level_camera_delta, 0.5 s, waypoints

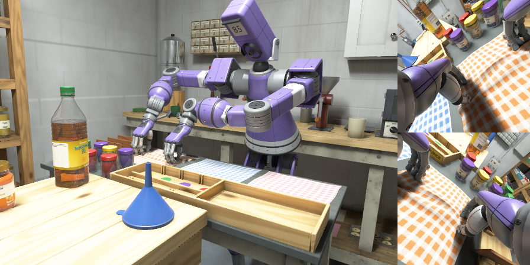R -232 318 1216, 2 100 3, -50 4 -86, 22, tips 15 29 124, 21 64 125, 4 67 125, -12 61 121. L -92 317 1111, 3 100 3, 64 -4 77, 32, tips 15 -23 124, 21 -71 126, 4 -70 126, -12 -70 122. Base. Camera 333, 0 18 98, 100 -3 0

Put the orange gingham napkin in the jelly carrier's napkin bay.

R500501500500500500501t500500500i500500500m500500500r500500500 L496502494500500500530t500517499i500485499m500490500r500490500 B500500500
